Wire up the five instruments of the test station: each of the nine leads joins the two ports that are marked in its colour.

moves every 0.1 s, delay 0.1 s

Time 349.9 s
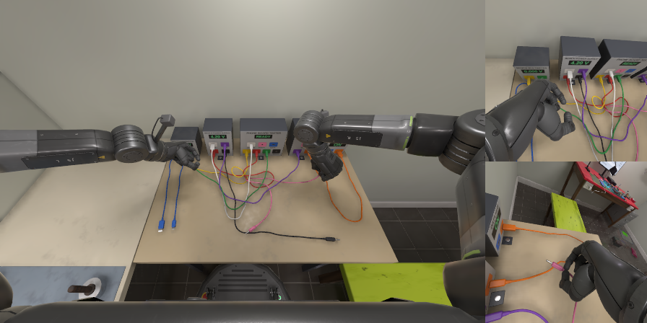C552 R569630336500599512586506450000t518537607i520552608m506544564r489543556l478542551e603553299 L463618338566574484516466408008t518470607i518436608m507457574r490460566l479461559e377544279 E500550

R493495503498482501500t501509495i501491494m500501499r500500499l500500499
R494495504498482501500t501507497i501493496e497491502
R493496504498482501500e498493501
R493496503499483501500t500507496e498494501
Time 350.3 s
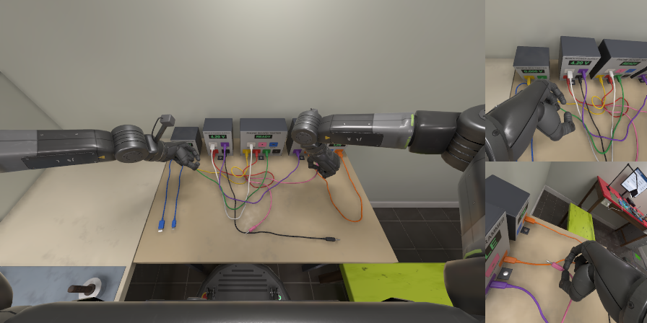C552 R566628338496600508597506475000t518537607i521552608m506545563r490543556l478542551e602551300 L463618338566574484516466408008t518470607i518436608m507457574r490460566l479461559e377544279 E500550

R494496502499486500500e500496500
R497497502499490500500e500497500
R498498501499494500500
R499499500500497500500
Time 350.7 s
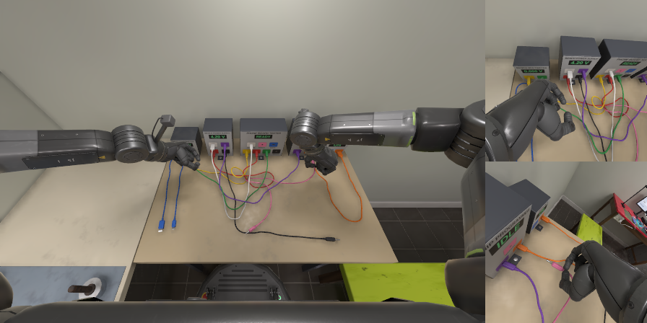C552 R564627340494600505600507495000t518537607i520552608m506545563r490543556l478542551e602549300 L463618338566574484516466408008t518470607i518436608m507457574r490460566l479461559e377544279 E500550

R500499499
hold
hold
R500501508
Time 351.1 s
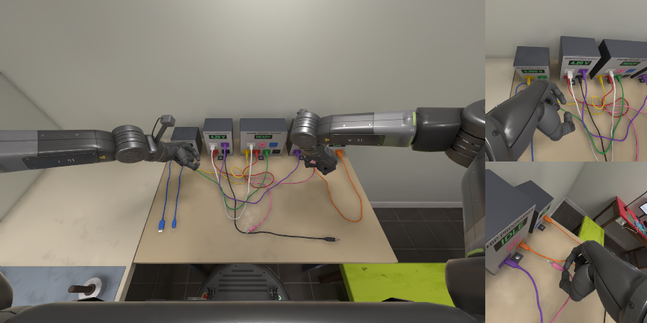C552 R563627340494600505600506498000t518537607i520552608m506545563r490543556l478542551e602549300 L463618338566574484516466408008t518470607i518436608m507457574r490460566l479461559e377544279 E500550

R501503517499501500500
R501505526498501500500
R501507531498500500500
R500505526499500500500t501508496i501492495
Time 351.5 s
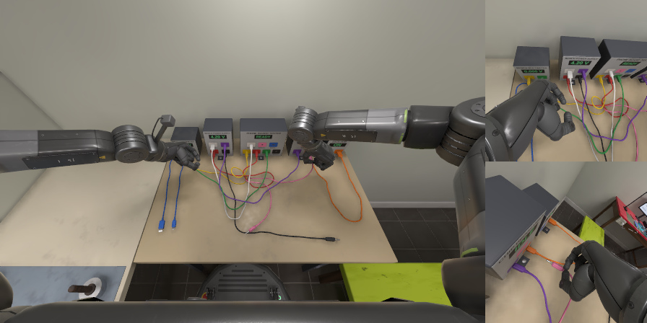C552 R564629348494600503600506497000t518537607i520552608m506545563r490543556l478542551e596551303 L463618338566574484516466408008t518470607i518436608m507457574r490460566l479461559e377544279 E500550

R500502516t501510495i501491494
R500500506t501508496i501492495
R501499501t501507496i501493495
hold
